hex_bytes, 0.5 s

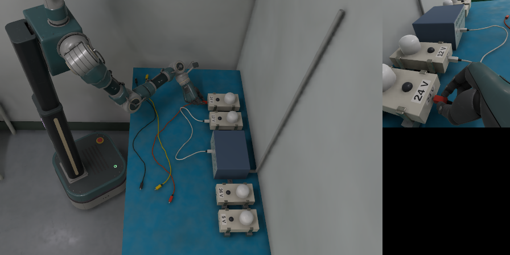R 188 1423 1142, 69 73 3, 3 1 -100, 1, tips 16 35 124, 16 57 125, 7 45 63, -10 43 55, -22 42 51. Base. Camera 2224, 7 82 56, 100 -9 0

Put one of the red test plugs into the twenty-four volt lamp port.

8567CE8618047F07F3FFF8338B87978327437818008008008008008008008008007FC8017FE
